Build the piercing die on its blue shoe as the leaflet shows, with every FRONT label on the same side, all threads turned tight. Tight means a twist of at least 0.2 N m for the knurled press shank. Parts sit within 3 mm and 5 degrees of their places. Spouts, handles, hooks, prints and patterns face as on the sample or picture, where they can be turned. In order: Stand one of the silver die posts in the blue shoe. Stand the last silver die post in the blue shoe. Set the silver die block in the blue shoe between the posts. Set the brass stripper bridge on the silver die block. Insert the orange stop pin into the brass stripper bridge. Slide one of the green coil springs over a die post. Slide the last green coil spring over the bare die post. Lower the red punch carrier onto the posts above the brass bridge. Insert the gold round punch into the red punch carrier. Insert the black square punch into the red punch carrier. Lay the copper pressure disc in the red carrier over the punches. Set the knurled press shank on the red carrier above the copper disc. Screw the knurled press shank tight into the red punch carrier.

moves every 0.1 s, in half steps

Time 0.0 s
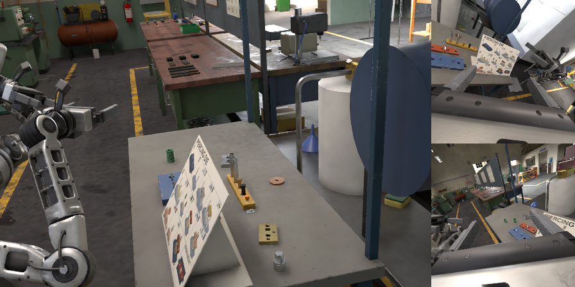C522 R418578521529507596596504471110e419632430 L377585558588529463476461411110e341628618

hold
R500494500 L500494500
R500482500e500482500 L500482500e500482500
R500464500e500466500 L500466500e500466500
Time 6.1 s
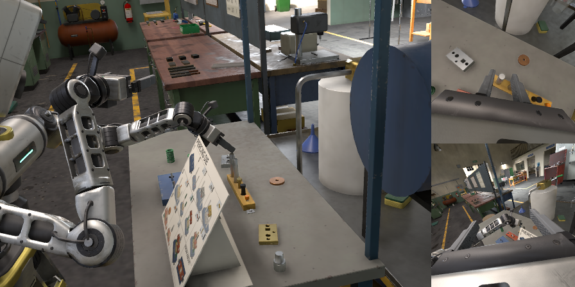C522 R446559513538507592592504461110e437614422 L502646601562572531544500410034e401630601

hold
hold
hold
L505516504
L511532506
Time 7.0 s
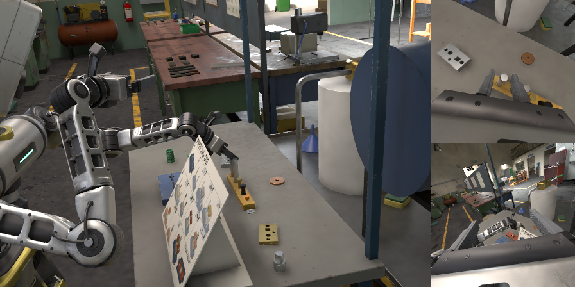C522 R446559513538507592592505461110e437614422 L504656602562572531544500410034e401632600

L500516500
hold
hold
L500498500501500498466
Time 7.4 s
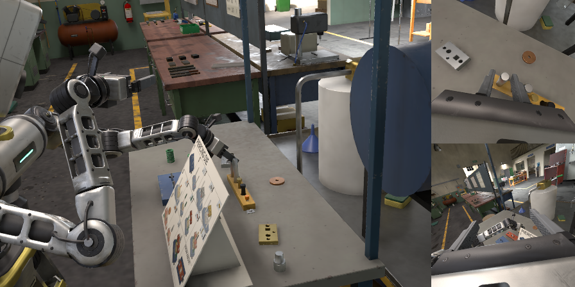C522 R446559513538507592592504461110e437614422 L504658602562572531544500410033e400633600

hold
L500500500
hold
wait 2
L500482500
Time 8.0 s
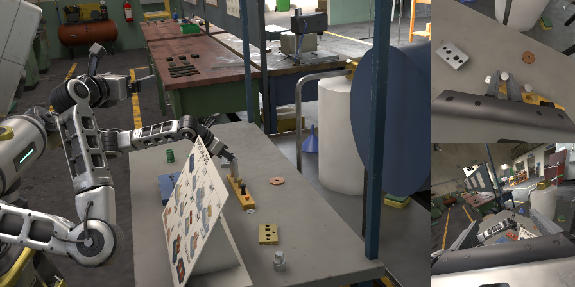C522 R446559513538507592592505461110e437614422 L504658602563571531544500410016e400633600

L497460500
L489434501
L472426503
L441448509
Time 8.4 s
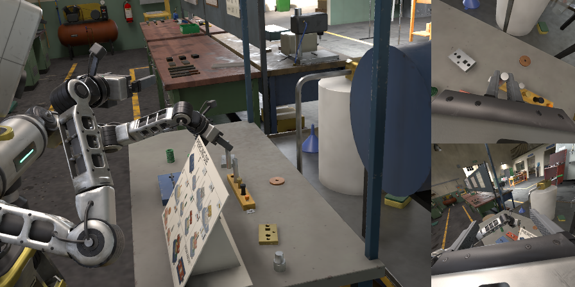C522 R446559513538507592592505462110e437614422 L499644603563571531544500410016e400629603

L413478514
L399496516
L401500514
L423502509e420430541
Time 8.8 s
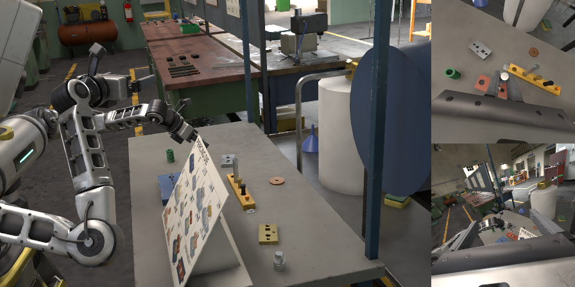C522 R446559513538507592592504462110e437614422 L478643606563571531544500410016e380620614

L447502505e443432528
L459502503e458452517
L460502501e461492504
L455502505e454542490
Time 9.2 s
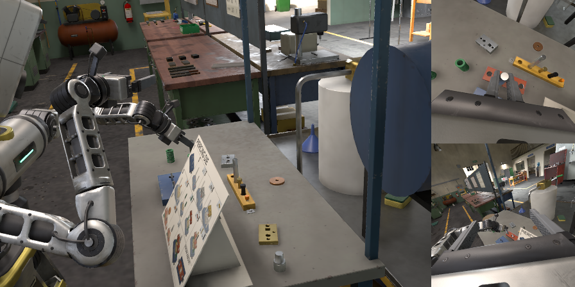C522 R446559513538507592592505462110e437614422 L469644607563571531544500410016e370611618

L433502510
L415502513
L418508515
L433516512
